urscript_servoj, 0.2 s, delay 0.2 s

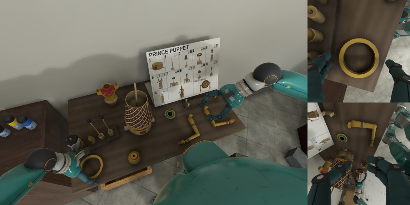R joints 50 68 -34 130 -87 70 47, 357 -117 195, 3 57 -82, -95 -25 -21, 35, tips 0 -26 145, 12 25 147, -12 26 147. L joints -21 86 2 125 -99 56 -130, 262 400 37, 9 -22 -97, -91 -41 0, 122, tips 0 70 145, 12 -69 147, -12 -69 146. Torso joints 470. Base. Camera 87 169 709, 55 -13 -82, -18 -98 3
servoj([0.8755, 1.1816, -0.5911, 2.2684, -1.5164, 1.2191, 0.8166]) # right
rq_move(185) # right
set_thumb([0.000, -0.026, 0.145]) # right
set_index([0.012, 0.025, 0.147]) # right
set_middle([-0.012, 0.026, 0.147]) # right
servoj([-0.3618, 1.5091, 0.0399, 2.1734, -1.7202, 0.9789, -2.2609]) # left
rq_move(7) # left
set_thumb([0.000, 0.070, 0.145]) # left
set_index([0.012, -0.069, 0.147]) # left
set_middle([-0.012, -0.069, 0.146]) # left
set_torso([0.470])
set_base([0.000, 0.000, 0.0000])

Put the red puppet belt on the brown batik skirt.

servoj([-0.2894, 1.4683, -0.0574, 2.1589, -1.7860, 0.9733, -2.2434]) # left
rq_move(36) # left
set_thumb([0.000, 0.064, 0.145]) # left
set_index([0.012, -0.061, 0.147]) # left
set_middle([-0.012, -0.060, 0.147]) # left
set_base([0.000, 0.000, 0.0001])
